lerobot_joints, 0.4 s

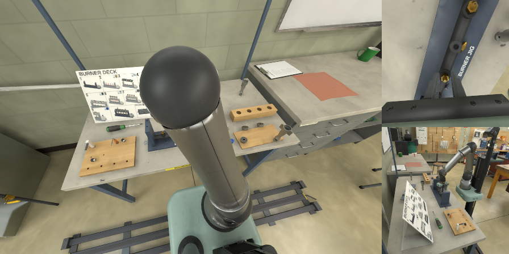R joints -58 20 -44 123 20 44 -113, 419 137 72, 0 0 -100, -91 -41 0, 22. Torso joints 433. Base. Camera 5 134 636, 59 -12 -80, -20 -98 0
{"j1.pos": -58.4, "j2.pos": 20.1, "j3.pos": -44.3, "j4.pos": 123.2, "j5.pos": 20.3, "j6.pos": 43.9, "j7.pos": -113.0, "grip.pos": 20, "t1.pos": 432.5, "forward.pos": 0.0, "left.pos": 0.0, "turn_left.pos": 0.0}

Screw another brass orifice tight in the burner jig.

{"j1.pos": -58.1, "j2.pos": 20.1, "j3.pos": -44.0, "j4.pos": 123.2, "j5.pos": 20.2, "j6.pos": 43.9, "j7.pos": -113.9, "grip.pos": 0, "t1.pos": 432.5, "forward.pos": 0.0, "left.pos": 0.0, "turn_left.pos": 0.0}
